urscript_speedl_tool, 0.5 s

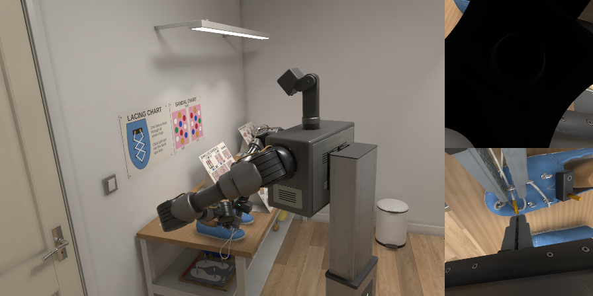R 21 768 1478, -21 97 16, -86 -26 43, 2. L -5 765 1429, 15 68 71, 86 26 -43, 13. Base. Camera 852, -2 25 97, 100 7 0

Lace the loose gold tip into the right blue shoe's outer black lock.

speedl(in_tool([-0.009, 0.004, -0.002, -0.01, 0.29, 0.00]), a=5) # right
rq_move(254) # right
speedl(in_tool([0.014, 0.000, 0.038, -0.02, -0.17, 0.00]), a=5) # left
rq_move(226) # left
set_base([0.000, 0.000, 0.000])
